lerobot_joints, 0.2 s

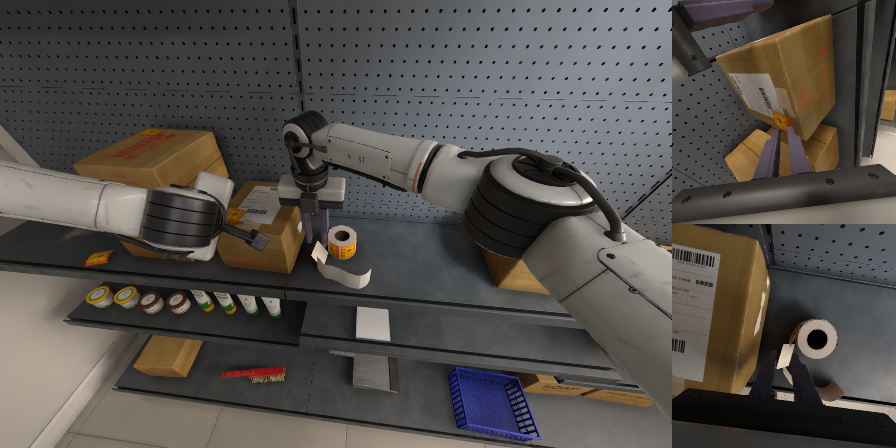R joints 94 -11 -92 48 -90 88 60, 544 86 981, 9 0 -100, -2 -100 -1, 26. L joints 121 47 -125 133 -134 88 -4, 514 285 1064, 73 37 -58, -67 22 -71, 14. Torso joints 394. Base. Head 5 41. Camera 154 7 1371, 75 6 -66, 8 -100 0
{"right_j1.pos": 93.5, "right_j2.pos": -11.0, "right_j3.pos": -92.0, "right_j4.pos": 48.1, "right_j5.pos": -89.9, "right_j6.pos": 87.5, "right_j7.pos": 60.3, "right_grip.pos": 20, "left_j1.pos": 121.3, "left_j2.pos": 46.9, "left_j3.pos": -125.3, "left_j4.pos": 132.6, "left_j5.pos": -133.6, "left_j6.pos": 88.5, "left_j7.pos": -3.8, "left_grip.pos": 11, "t1.pos": 393.5, "forward.pos": 0.0, "left.pos": 0.0, "turn_left.pos": 0.0, "pan.pos": 4.6, "tilt.pos": 41.2}

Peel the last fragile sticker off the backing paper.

{"right_j1.pos": 93.5, "right_j2.pos": -11.0, "right_j3.pos": -92.1, "right_j4.pos": 48.1, "right_j5.pos": -89.9, "right_j6.pos": 87.4, "right_j7.pos": 60.5, "right_grip.pos": 20, "left_j1.pos": 123.0, "left_j2.pos": 47.7, "left_j3.pos": -124.3, "left_j4.pos": 133.2, "left_j5.pos": -131.8, "left_j6.pos": 89.0, "left_j7.pos": -5.1, "left_grip.pos": 11, "t1.pos": 393.6, "forward.pos": 0.0, "left.pos": 0.0, "turn_left.pos": 0.0, "pan.pos": 4.5, "tilt.pos": 41.1}
